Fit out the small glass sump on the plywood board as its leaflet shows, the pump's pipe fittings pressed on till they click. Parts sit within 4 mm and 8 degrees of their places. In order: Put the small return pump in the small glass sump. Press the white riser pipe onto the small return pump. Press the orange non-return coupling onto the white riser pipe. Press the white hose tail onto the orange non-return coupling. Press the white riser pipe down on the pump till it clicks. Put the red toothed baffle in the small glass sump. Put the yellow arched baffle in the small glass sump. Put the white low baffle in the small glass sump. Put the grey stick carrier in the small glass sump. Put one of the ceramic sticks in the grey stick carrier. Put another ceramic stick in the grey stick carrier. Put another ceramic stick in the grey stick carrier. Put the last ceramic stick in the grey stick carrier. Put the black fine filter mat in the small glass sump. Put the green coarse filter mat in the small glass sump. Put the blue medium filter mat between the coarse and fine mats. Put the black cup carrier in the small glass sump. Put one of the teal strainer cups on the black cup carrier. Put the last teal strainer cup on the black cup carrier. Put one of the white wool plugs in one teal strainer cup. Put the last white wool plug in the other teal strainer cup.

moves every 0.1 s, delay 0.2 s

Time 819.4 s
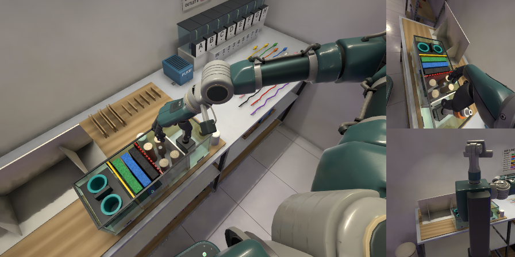C554 R492617331499600500400499506052t515513625i524580626m507580625r490540566l479539560e594547315 E472554

R539497535501506499500
R539504534501506499500
R537514532500506500500
R534525529500506500500
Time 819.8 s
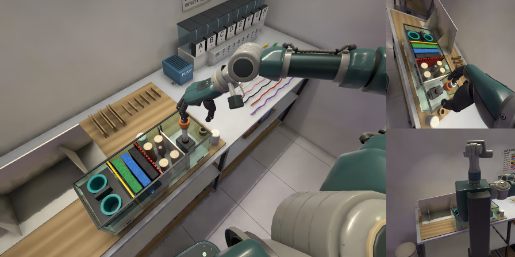C554 R507615344499600501401499514052t515513625i524580626m507580625r490540566l479539560e601550307 E472554

R528535524501506499500
R519544517501505499500
R511547509500505500500
R505545503501504500500
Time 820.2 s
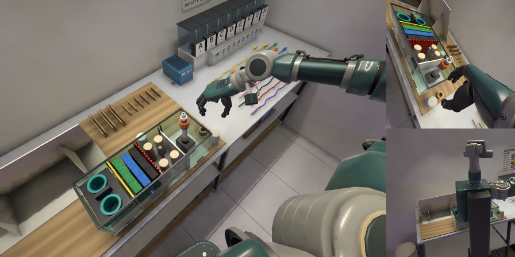C554 R521629357499600500403499523053t515513625i524580626m507580625r490540566l479539560e604554304 E472554

R501538500501503500500
R499530499501502500500
R499522498
R500514498
